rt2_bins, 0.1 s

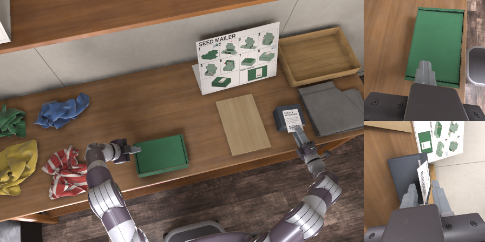R 489 -573 83, 99 4 -15, 15 1 99, 30. L 562 174 160, 13 -64 -76, -98 3 -19, 0. Base. Camera 173 65 1390, 36 -8 -93, -24 -97 0

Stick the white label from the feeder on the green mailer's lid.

0 129 128 128 128 128 128 173 128 128 128 128 128 128 255 128 128 128
